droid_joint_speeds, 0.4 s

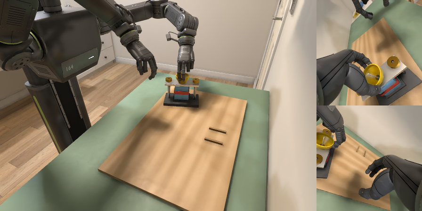R joints 136 6 -117 120 89 -71 124, 413 21 970, 0 0 -100, 97 -25 0, 36, tips 13 15 104, 20 63 105, 5 64 105, -8 33 55, -18 32 50. L joints 104 56 -106 105 114 -50 -34, 499 161 918, 3 2 -100, -27 96 1, 50, tips 13 -9 104, 20 -71 106, 5 -71 105, -8 -36 47, -18 -35 43. Torso joints 631. Base. Camera 736 -518 1261, -38 73 -57, 90 44 -4

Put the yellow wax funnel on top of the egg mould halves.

[0.00, 0.00, 0.00, 0.00, 0.00, 0.00, 0.00, 0.55, 0.000, 0.000, 0.000, 0.000, 0.000, 0.000, 0.000, 0.000, 0.000, 0.000, 0.000, 0.000, 0.000, 0.000, 0.000, 0.09, 0.03, 0.04, 0.05, 0.03, -0.09, 0.05, 0.28, -0.001, 0.015, 0.000, 0.000, -0.013, -0.001, 0.000, -0.014, 0.000, 0.000, 0.000, 0.000, 0.000, 0.001, 0.004, 0.000, 0.000, 0.000, 0.000]
